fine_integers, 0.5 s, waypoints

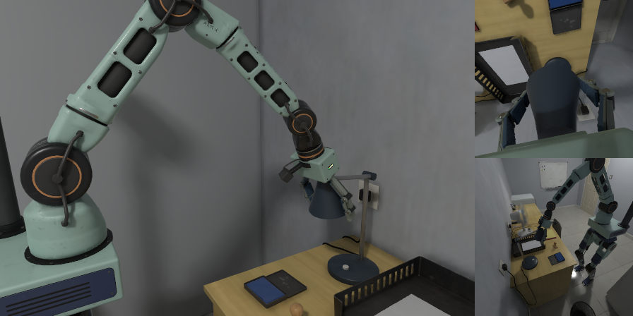R 642 -39 248, 43 5 -90, -13 99 -1, 110. Camera 37 -665 613, 45 85 -26, 88 -48 -3
64231,-3879,24772,-1768,26869,298,10953

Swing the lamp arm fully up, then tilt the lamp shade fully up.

65413,-3685,37554,-1738,26799,304,10197
